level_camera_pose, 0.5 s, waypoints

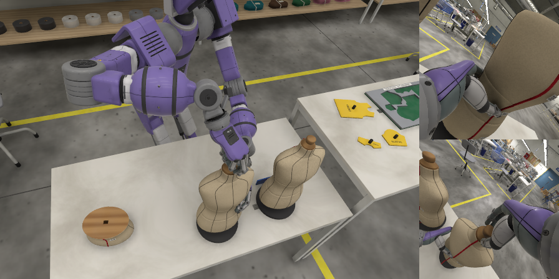R 108 636 430, -1 100 0, 70 1 -71, 35, tips 16 21 124, 24 72 126, 6 72 126, -10 40 65. L 127 876 445, -73 25 -63, -65 0 76, 88, tips 15 1 125, 21 -105 125, 4 -100 125, -13 -103 122. Base. Camera 1788, 6 78 63, 100 -7 0
R527659358499600500570501429035t500500500i500500500m500500500r500500500 L532719361427525437435500576088t500500500i500500500m500500500r500500500 B500500500

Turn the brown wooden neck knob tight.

R527659357500600500599500513036t500501500r500500501 L531719361427526437435500576074t503466498i500515503m500509500r500502500
